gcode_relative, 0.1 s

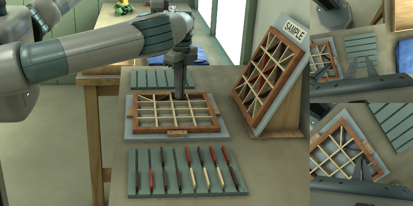R 601 131 31, 0 0 -100, 71 70 0, 5. L 529 371 156, 0 0 -100, 0 100 0, 30. Camera 455 -1127 602, 4 90 -43, 100 -4 0

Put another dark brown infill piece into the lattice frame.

T1 G91 G1 X0.0 Y0.3 Z-2.7 A0.0 B0.0 C0.0 S0.0
T2 G91 G1 X0.4 Y0.3 Z-0.3
